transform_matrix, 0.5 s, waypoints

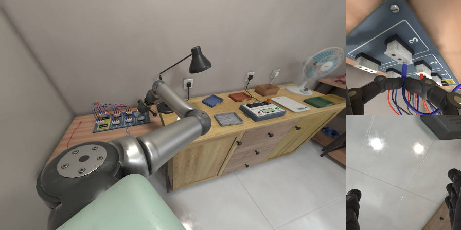R 322 -413 -6, 0 0 -100, 0 100 0, 126, tips 0 -75 145, 23 74 147, 0 74 147, -23 74 147. L 394 685 57, -22 60 -77, -94 -35 -1, 1, tips 0 11 128, 23 -96 135, 0 -8 130, -23 -95 135. Base. Head 45 38. Camera 113 57 552, 56 56 -62, 71 -71 0
right matrix: -1.000 0.000 -0.001 0.322 0.000 1.000 0.003 -0.413 0.001 0.003 -1.000 -0.006; gripper: 0.126; thumb: 0.000 -0.075 0.145; index: 0.023 0.074 0.147; middle: 0.000 0.074 0.147; ring: -0.023 0.074 0.147
left matrix: 0.279 -0.936 -0.216 0.394 -0.719 -0.353 0.599 0.685 -0.637 -0.012 -0.771 0.057; gripper: 0.001; thumb: 0.000 0.011 0.128; index: 0.023 -0.096 0.135; middle: 0.000 -0.008 0.130; ring: -0.023 -0.095 0.135
base: 0.000 0.000 0.000
head: 0.786 0.664

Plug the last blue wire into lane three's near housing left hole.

right matrix: -1.000 0.000 -0.001 0.323 0.000 1.000 0.000 -0.411 0.001 0.000 -1.000 -0.006
left matrix: 0.281 -0.936 -0.211 0.392 -0.724 -0.351 0.594 0.687 -0.630 -0.014 -0.777 0.043; gripper: 0.000; thumb: 0.000 0.005 0.126; index: 0.023 -0.097 0.134; middle: 0.000 0.003 0.125; ring: -0.023 -0.093 0.137
base: 0.000 0.000 0.001
